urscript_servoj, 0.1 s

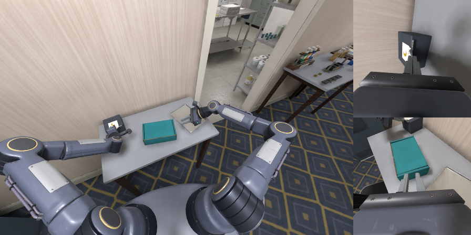R joints 57 73 67 90 -41 48 111, 541 -157 133, 18 77 -61, 97 -24 -1, 18. L joints 37 63 31 108 16 -60 38, 601 291 81, 83 26 -50, -48 -16 -87, 0. Torso joints 581. Base. Head -12 50. Camera 49 -16 790, 62 -13 -77, -20 -98 0
servoj([0.9881, 1.2689, 1.1764, 1.5716, -0.7099, 0.8323, 1.9458]) # right
rq_move(213) # right
servoj([0.6441, 1.1022, 0.5350, 1.8870, 0.2795, -1.0544, 0.6587]) # left
rq_move(254) # left
set_torso([0.581])
set_base([0.000, 0.000, 0.0000])
set_head([-0.2019, 0.8771])

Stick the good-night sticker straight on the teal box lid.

servoj([0.9891, 1.2683, 1.1767, 1.5732, -0.7099, 0.8316, 1.9459]) # right
servoj([0.6413, 1.0746, 0.5429, 1.9133, 0.2998, -1.0589, 0.6568]) # left
set_base([0.000, 0.000, -0.0004])
